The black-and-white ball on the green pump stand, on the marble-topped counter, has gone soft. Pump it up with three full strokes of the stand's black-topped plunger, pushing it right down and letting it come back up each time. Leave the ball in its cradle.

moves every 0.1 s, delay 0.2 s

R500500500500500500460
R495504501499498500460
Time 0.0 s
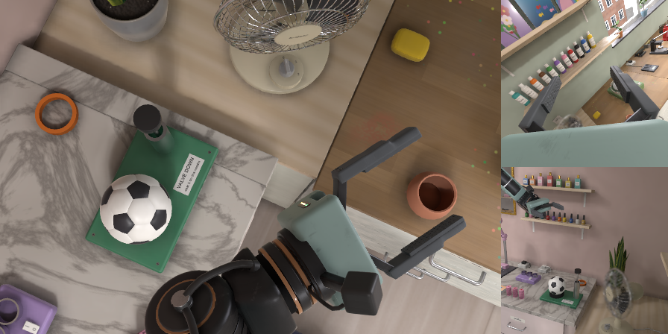C581 R541628266584507554550531419080e513569160

R488512503497496500460
R476523505495492500500
R465533508493489500460
R456542510491486500460
R449548511489484501460
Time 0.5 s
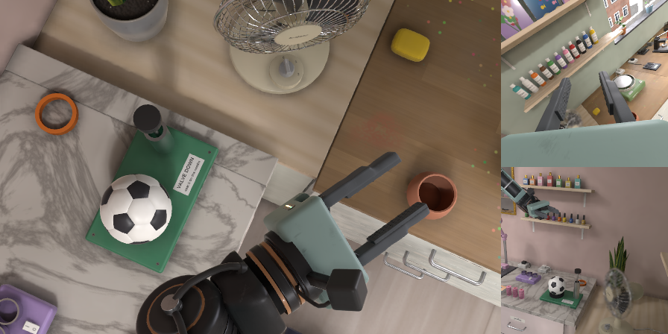C581 R534634268580509559555527421040e511569162

R446552511488482501500
R444553512488481501500
R443554512488481501500
R443555512488481501500
R443555512488482500500
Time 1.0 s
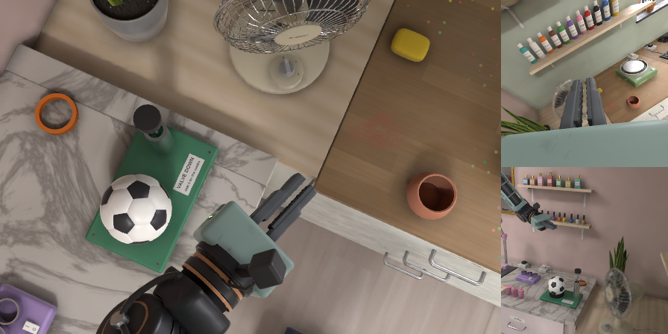C581 R513654272564520574573516433000e503572170

R444555512488482500500
R444555512488481501500
R444556513488481501500
R445556513488481501500e481521531
R446557513488481501500
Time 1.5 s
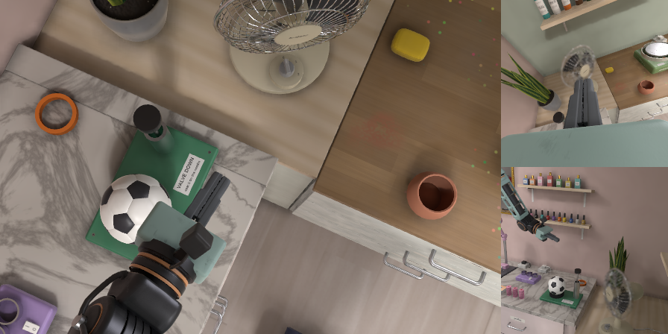C581 R490677278543534584588507452000e494579182

R447557515488481501500
R448558516488481501500
R451556517488482500500
R456554519489483500500
R466547520490485501500
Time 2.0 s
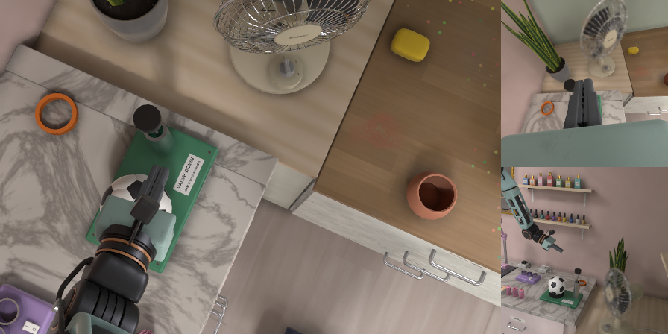C581 R468700284521548585597501476000e485589195

R476539520492487501500
R486527516494491501500
R493516511
R497507506498497500500
hold
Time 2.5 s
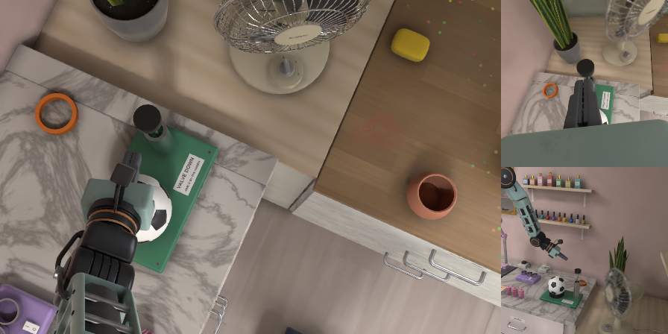C581 R458715291507557582600500491000e483598205

R500501501500499500500
hold
hold
hold
R502501510
